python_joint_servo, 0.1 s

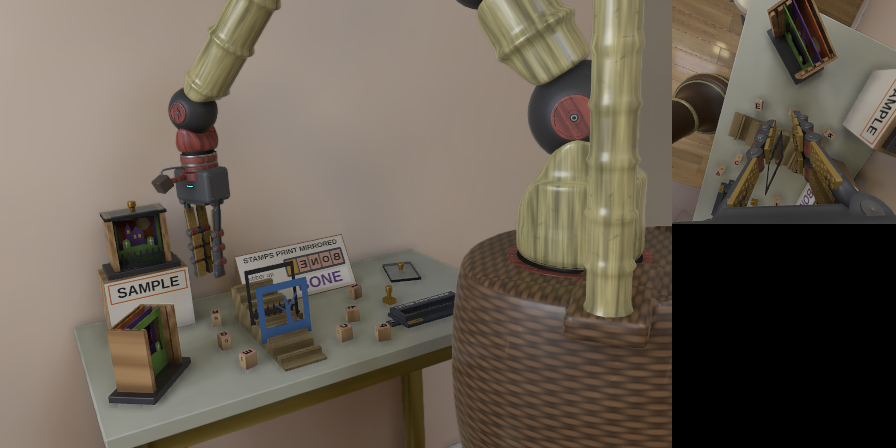R joints -2 31 20 87 1 41 101, 661 25 185, 1 1 -100, 99 -17 0, 24. Torso joints 294. Base. Camera -95 861 539, 49 -83 -26, -87 -49 -7
arm.servo_j([-0.034, 0.545, 0.341, 1.522, 0.014, 0.721, 1.763])
arm.gripper.move(0.024)
torso.move(0.294)
base.move(0.000, 0.000, 0.000)

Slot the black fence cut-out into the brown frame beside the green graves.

arm.servo_j([0.036, 0.496, 0.352, 1.571, 0.012, 0.719, 1.860])
